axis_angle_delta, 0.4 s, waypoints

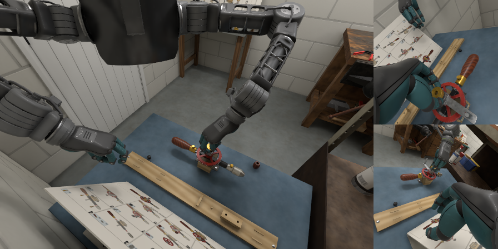R 486 -125 193, 0 0 -100, 18 98 0, 42, tips 15 18 124, 24 76 125, 6 76 125, -10 40 66. L 466 197 122, 2 0 -100, -27 96 -1, 20, tips 15 -30 124, 24 -66 125, 5 -64 125, -10 -43 56. Base. Camera 785 28 614, -66 16 -73, 23 97 1

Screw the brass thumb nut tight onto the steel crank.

right position: 0.0 0.1 0.0; gripper: 4.2; thumb: 0.0 0.0 0.0; index: 0.0 0.0 0.0; middle: 0.1 0.0 0.0; ring: 0.0 0.1 0.0
left position: 0.1 0.1 0.0; rotation: 0.00 0.00 -1.00 43.8; gripper: 0.6; thumb: 0.2 -1.9 -0.6; index: -0.2 1.3 -0.4; middle: 0.0 0.9 -0.4; ring: 0.0 0.0 0.0
base: 0.0 0.0 0.0
